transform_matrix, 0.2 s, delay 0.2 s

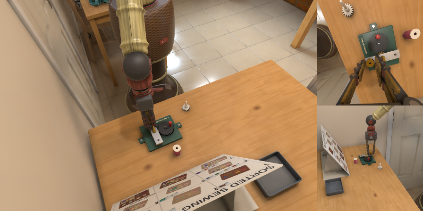R 620 -409 59, 0 1 -100, 87 -49 0, 31. Camera 1016 -604 714, -52 32 -79, 62 78 -9
matrix: 0.490 0.872 0.003 0.620 0.872 -0.490 0.006 -0.409 0.007 -0.001 -1.000 0.059; gripper: 0.031

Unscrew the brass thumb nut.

matrix: 0.989 0.146 0.005 0.620 0.146 -0.989 0.006 -0.409 0.005 -0.005 -1.000 0.059
